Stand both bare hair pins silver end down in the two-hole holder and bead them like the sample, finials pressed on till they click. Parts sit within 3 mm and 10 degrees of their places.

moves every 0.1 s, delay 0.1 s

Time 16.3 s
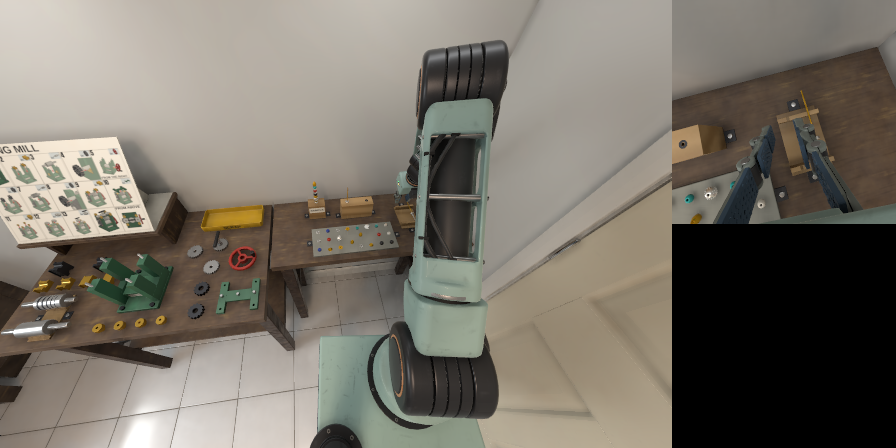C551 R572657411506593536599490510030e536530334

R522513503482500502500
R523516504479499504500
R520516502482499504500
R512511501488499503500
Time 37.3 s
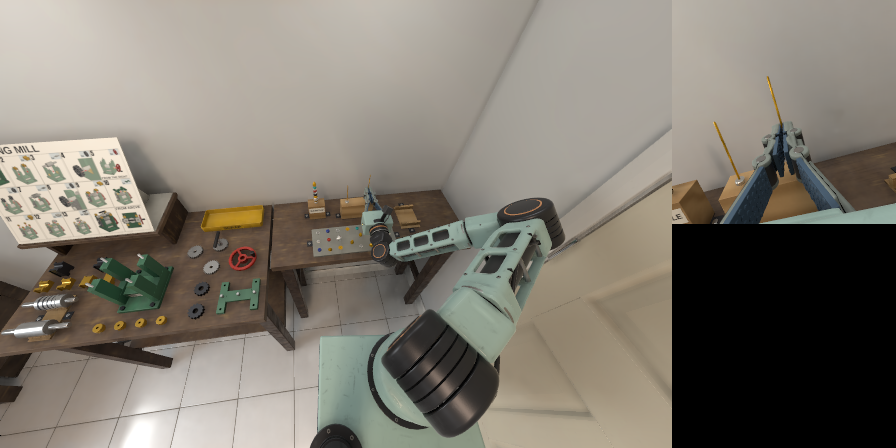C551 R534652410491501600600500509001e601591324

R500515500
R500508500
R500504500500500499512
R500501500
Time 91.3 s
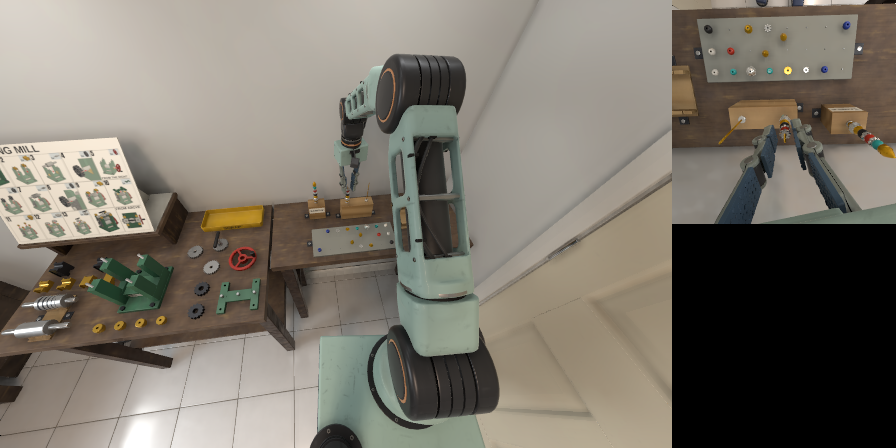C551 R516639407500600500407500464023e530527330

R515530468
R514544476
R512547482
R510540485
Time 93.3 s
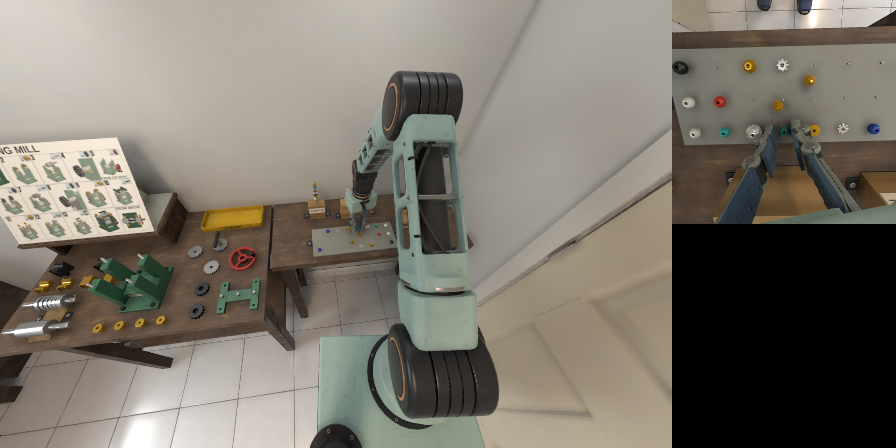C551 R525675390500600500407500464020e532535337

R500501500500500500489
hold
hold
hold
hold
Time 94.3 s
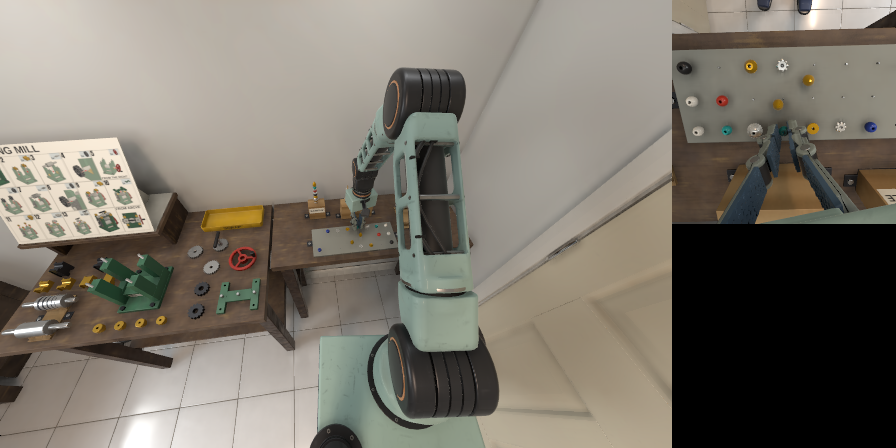C551 R524671390500600500407500464012e532533335

R493458510
R489451515
R487447518
R486447518
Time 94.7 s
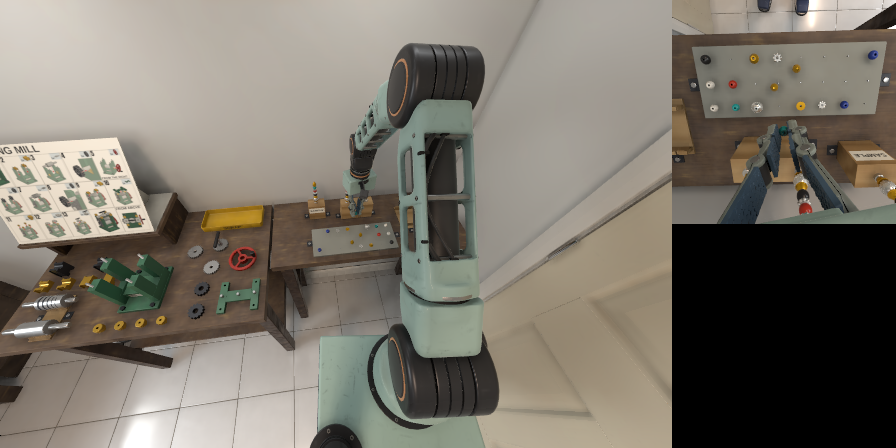C551 R521650396500600500407500464012e531525328

R486449519
R487453520
R490463522
R492475524
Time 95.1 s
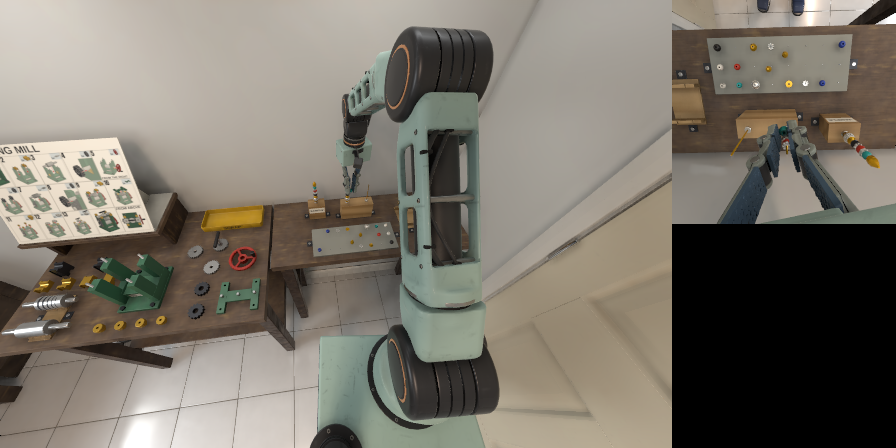C551 R515630404500600500407500464012e530522326

R495488522
R497496517
R499499510
R500499505
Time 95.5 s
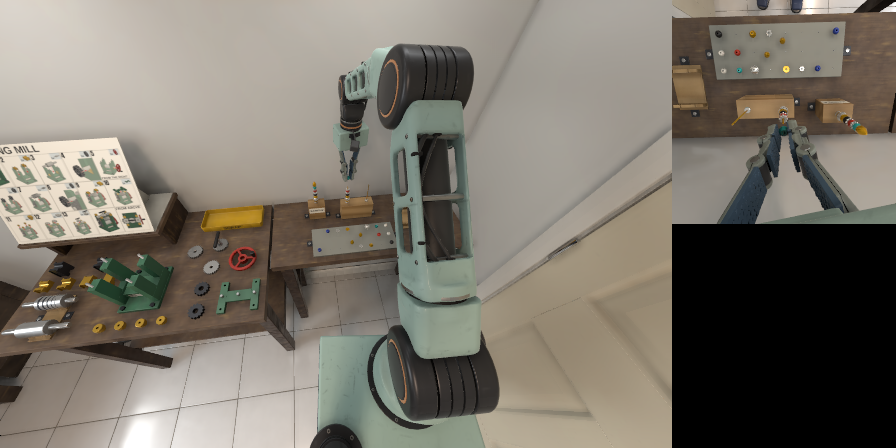C551 R514627411500600500407500464012e529527330

hold
hold
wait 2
R500503499
R500507498
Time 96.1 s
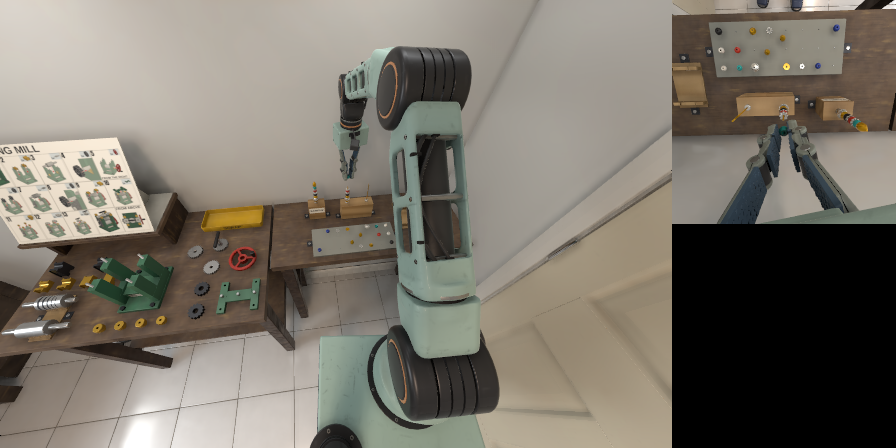C551 R514626412500600500407500464012e529527330

R500513498
R500515498
R501513499
R500510500
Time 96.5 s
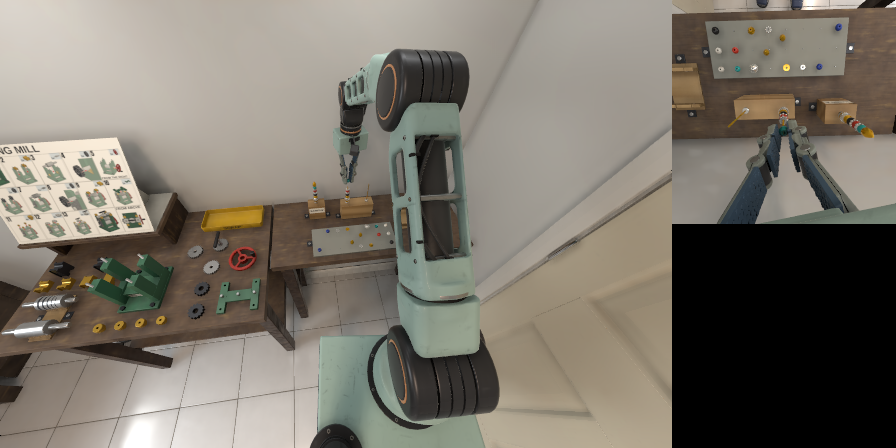C551 R514632411500600500407500464012e529528331

R500512500
R500515499
R500511500
R500505500500500500510
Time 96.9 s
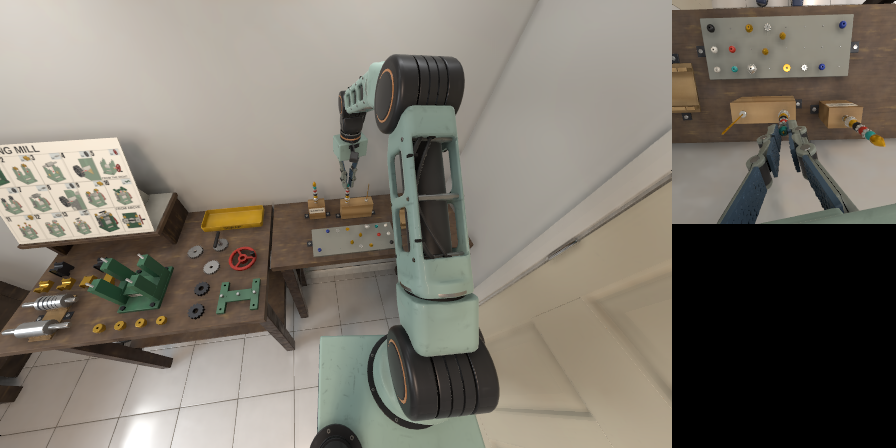C551 R514637411500600500407500464012e528530333

R500502500500500500508
hold
hold
hold
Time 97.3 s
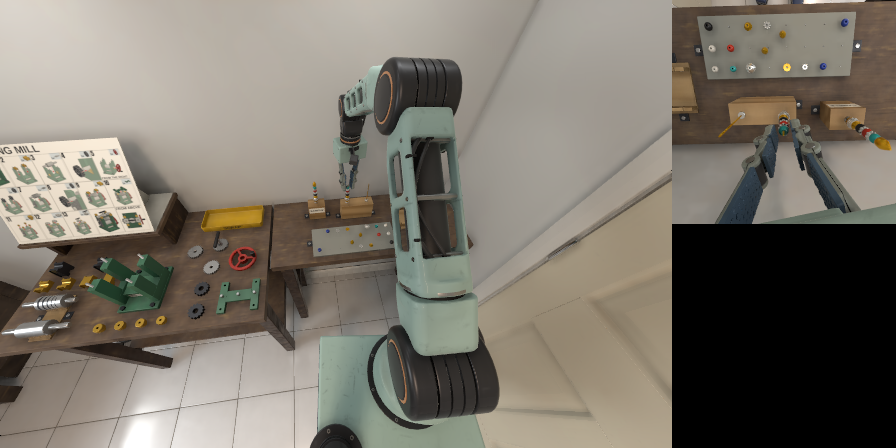C551 R514638411500600500407500464020e528530333

hold
R502500494
R505500487500500500504
R508501475
R510507463
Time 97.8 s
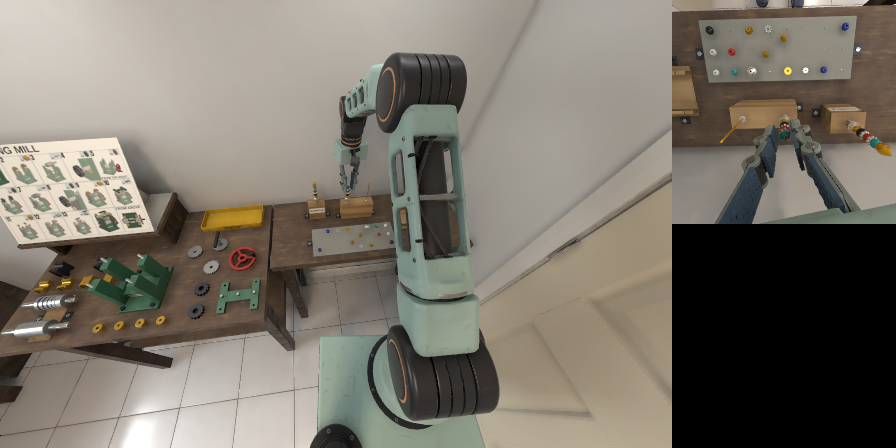C551 R516638407500600500407500464025e530526329

R508520458
R505534459
R502540461
R501539463
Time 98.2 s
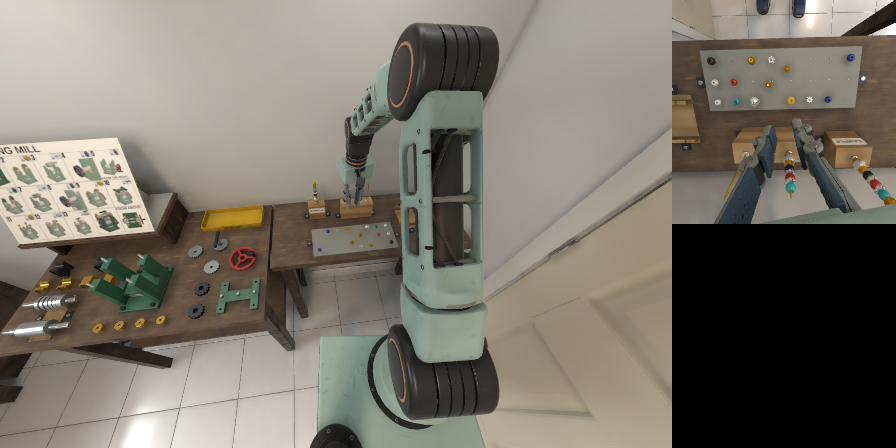C551 R519649389500600500407500464024e530521325

R501534466
R501529471
R500522479
R500515486
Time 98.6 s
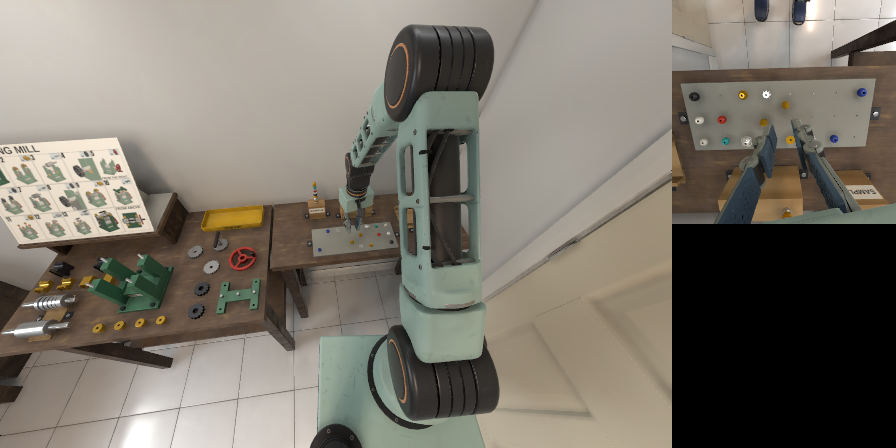C551 R519663376500600500407500464024e529522326

R500509492
R500504496
hold
hold
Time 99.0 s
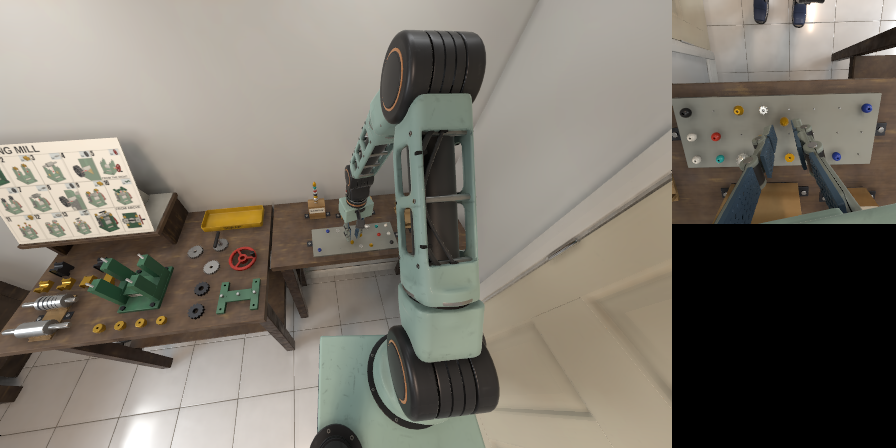C551 R519666373500600500407500464024e529523326

hold
R500504500500500500496
R500509499
R500513499
R500513500
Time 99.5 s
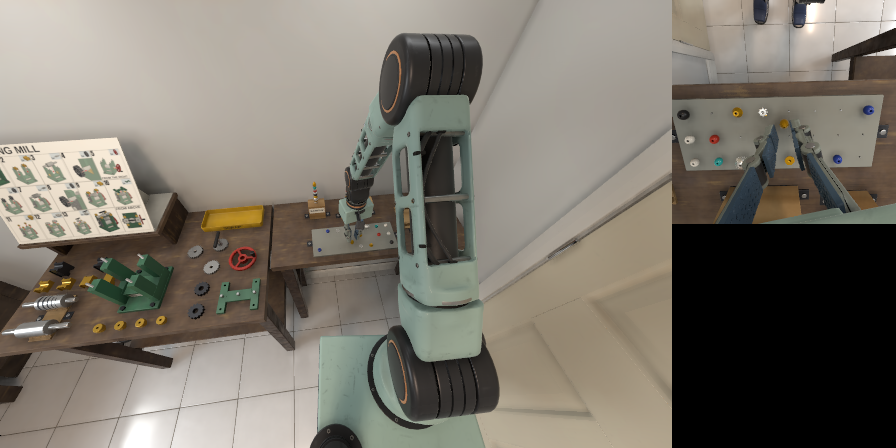C551 R519669372500600500407500464020e528525328

R500511500
R500507500
R500504500
hold
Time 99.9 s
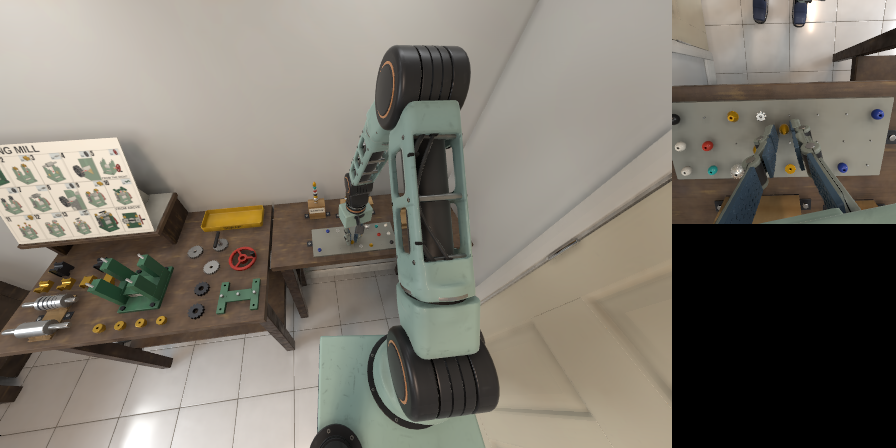C551 R519673372500600500407500464020e528527330

hold
R500500500500500500479
hold
hold
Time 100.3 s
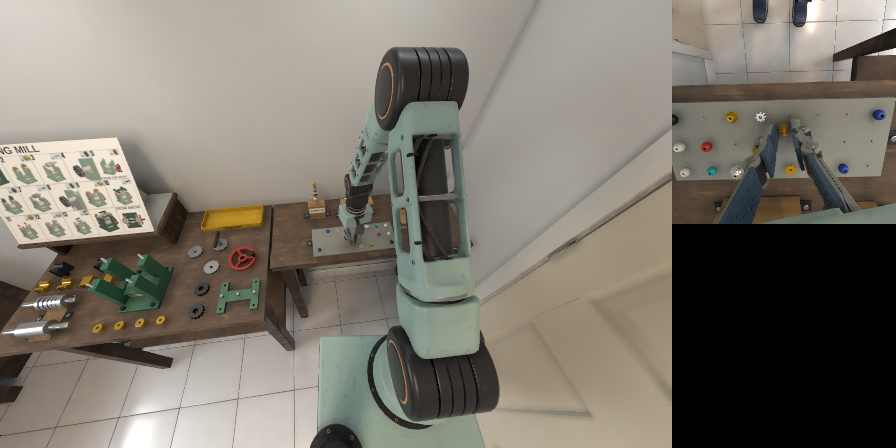C551 R519673372500600500407500464014e528527330

hold
hold
hold
hold
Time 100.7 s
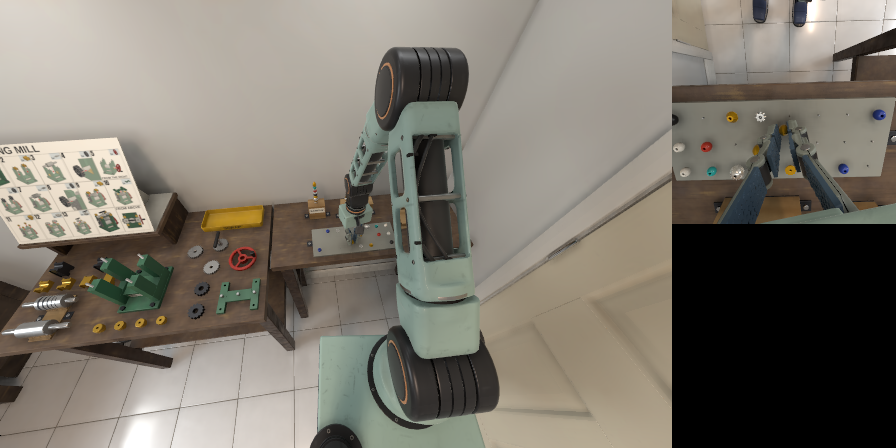C551 R519673372500600500407500464012e528527330

hold
R500496500
R500489501
R499477505
R498465512
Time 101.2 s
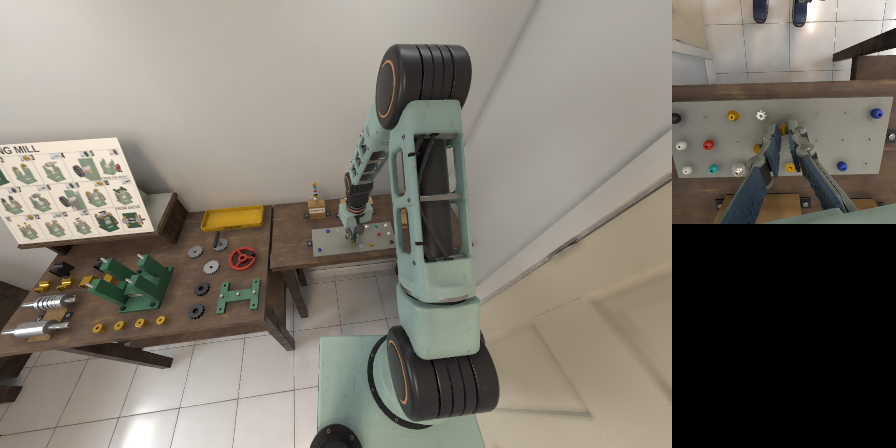C551 R519670373500600500407500464012e528524328

R497456524
R496452535
R495451539
R495451539
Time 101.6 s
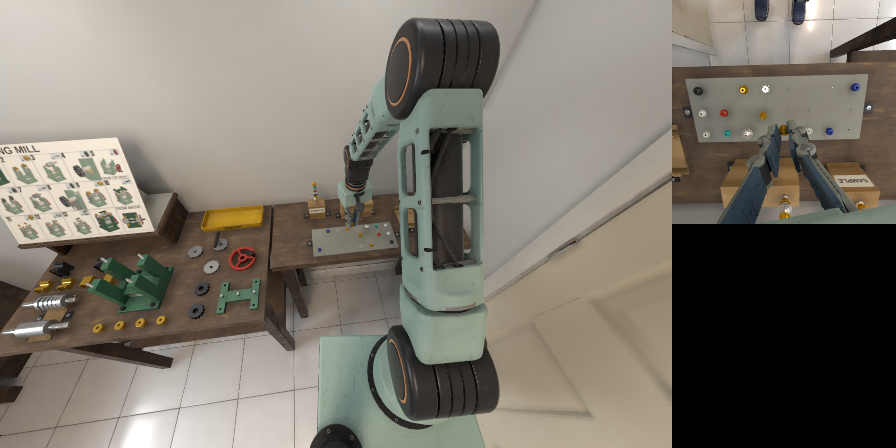C551 R517651384500600500407500464012e530519323

R495452539
R495455539
R495465537
R495476533
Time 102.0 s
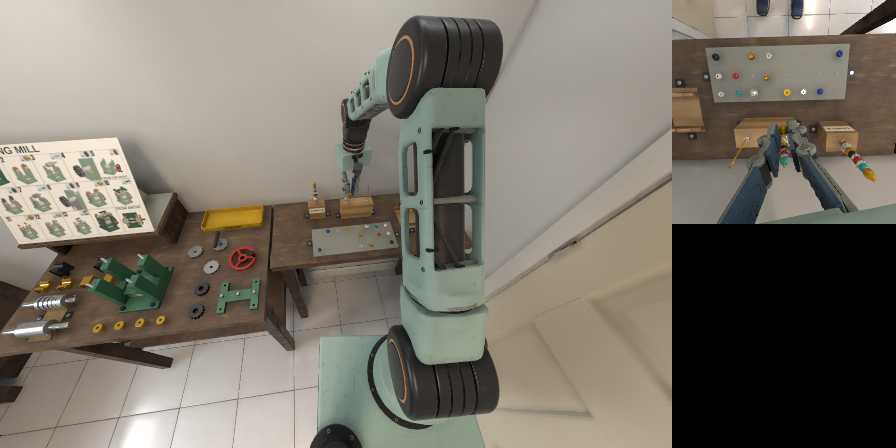C551 R515630401500600500407500464012e530521325

R496487527
R498494519
R499498511
R499499505
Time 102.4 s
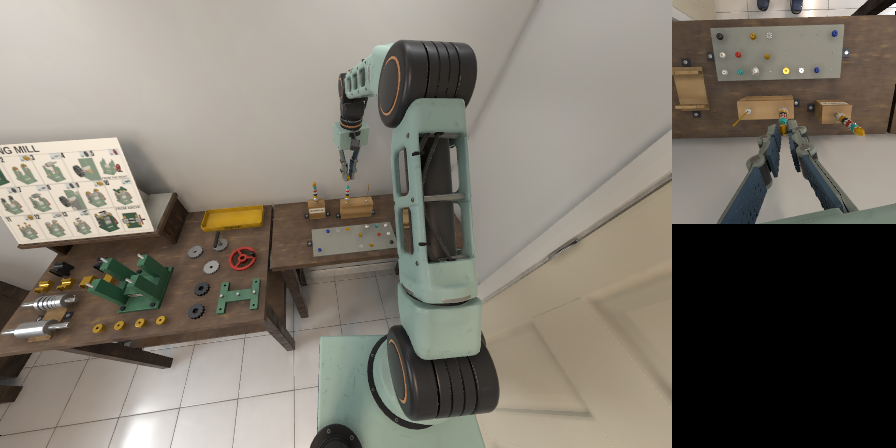C551 R514625411500600500407500464012e529526330

R500500502
R500501501
hold
hold
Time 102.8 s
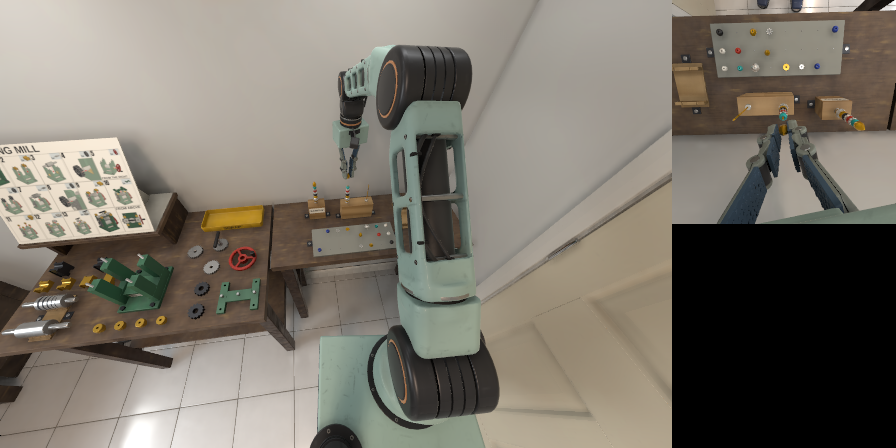C551 R514625412500600500407500464012e528527330

R500503499
R501508498
R501513497
R501515498
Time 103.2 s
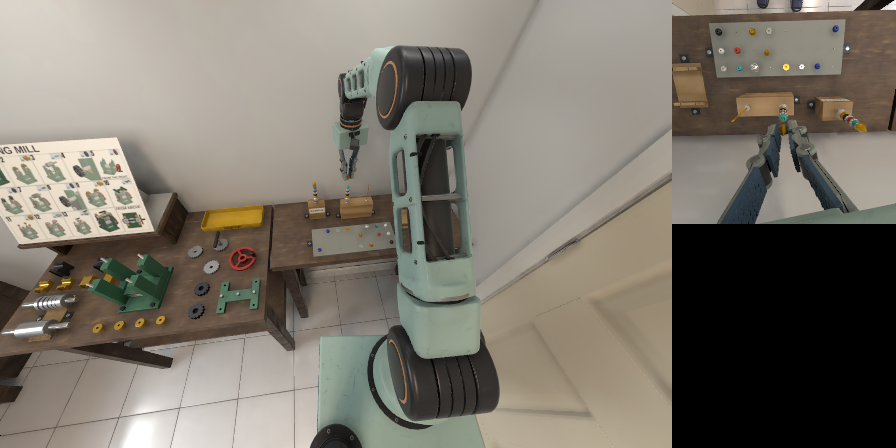C551 R514627411500600500407500464012e529527330

R501513499
R501510499
R500507500
R500506500
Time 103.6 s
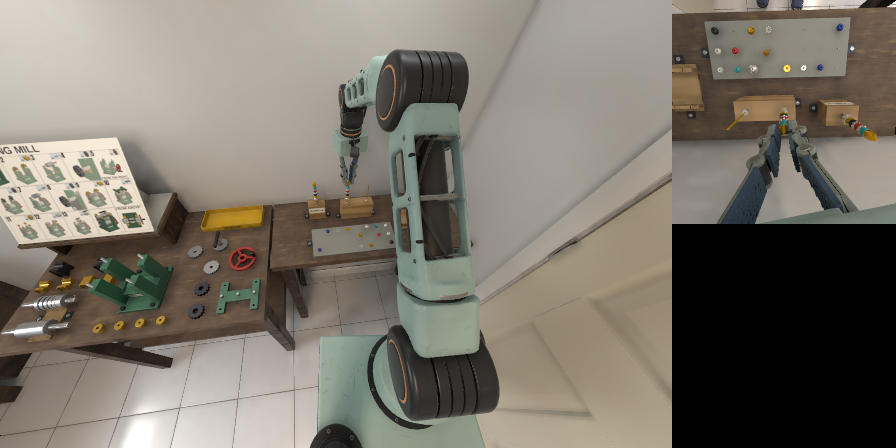C551 R514633411500600500407500464012e529528331

R500505500
R500504500
hold
hold
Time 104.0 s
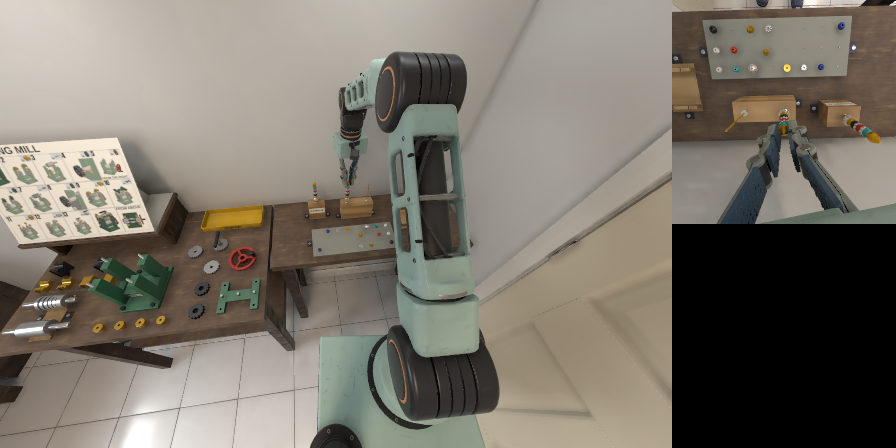C551 R514634411500600500407500464012e529529332

R500502500
R500501500500500500511
R500500500
hold
hold
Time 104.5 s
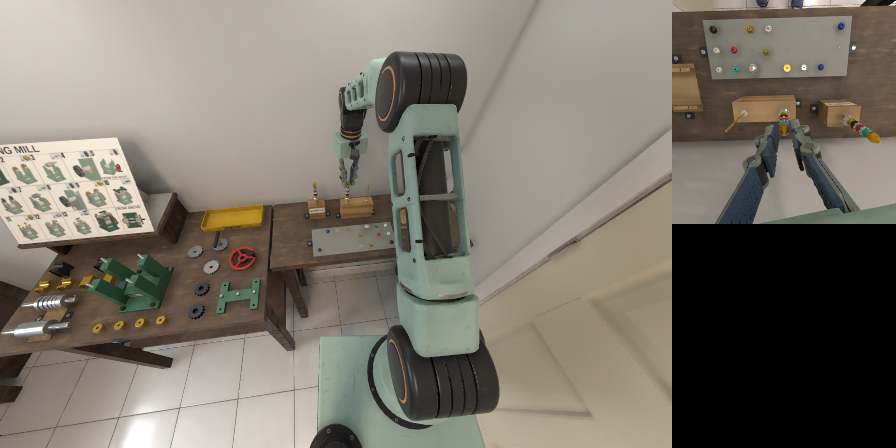C551 R514634411500600500407500464024e529529332

R500500499
R501499495
R504498490500500500503
R508498479
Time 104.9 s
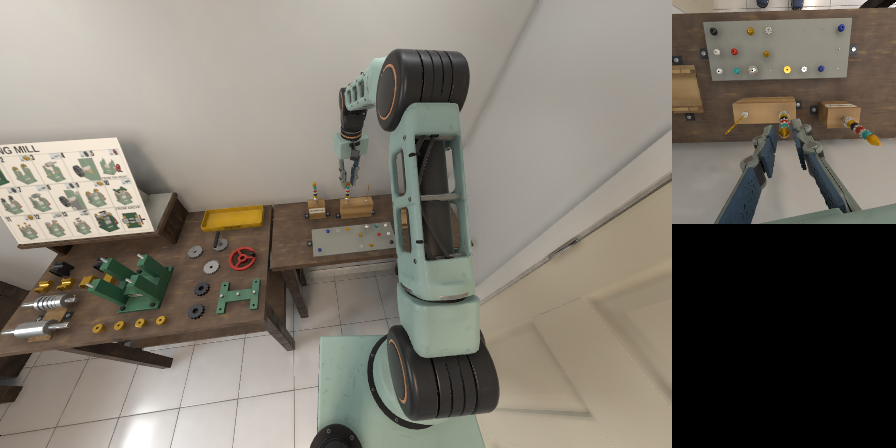C551 R515633409500600500407500464024e529527330

R509503470
R505521471
R499540476
R496549481
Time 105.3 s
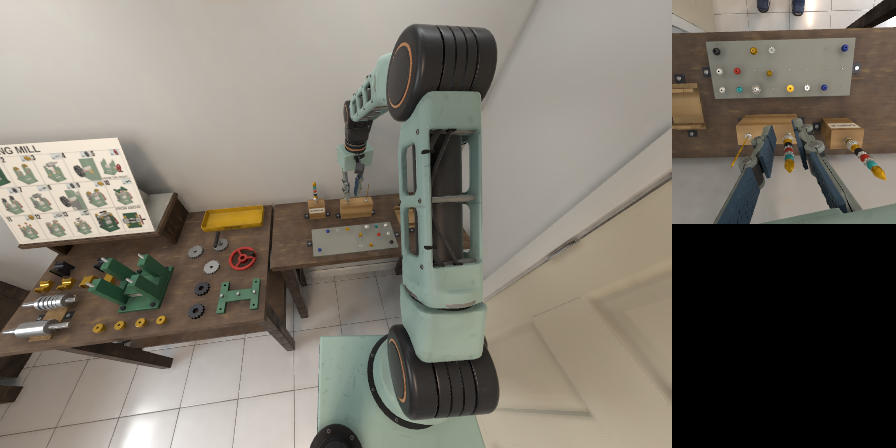C551 R517642397500600500407500464027e530522326

R495548483
R496542485
R496537487
R498527491
